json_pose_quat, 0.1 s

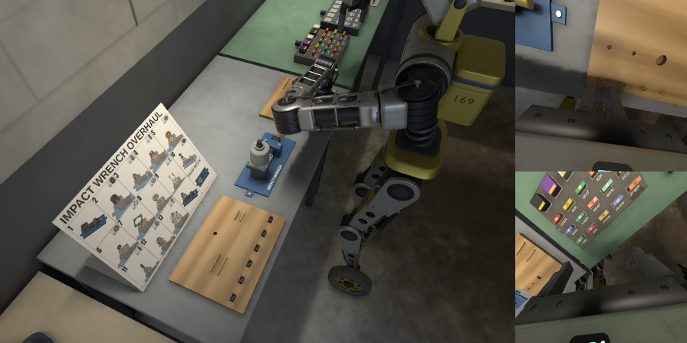R 330 -431 189, 0 0 -100, -50 -87 0, 110. L 318 -3 55, 1 0 -100, 0 -100 0, 20. Base. Camera 131 927 911, 25 -56 -79, -91 -41 0
{"right": {"position": [0.330, -0.431, 0.189], "rotation": [0.001, -0.966, 0.259, -0.001], "gripper": 0.110}, "left": {"position": [0.318, -0.003, 0.055], "rotation": [0.000, 1.000, 0.001, 0.003], "gripper": 0.020}, "base": [0.000, 0.000, 0.000]}

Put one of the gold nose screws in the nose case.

{"right": {"position": [0.329, -0.431, 0.189]}, "left": {"position": [0.318, -0.002, 0.052], "rotation": [0.001, 1.000, 0.001, 0.001]}}
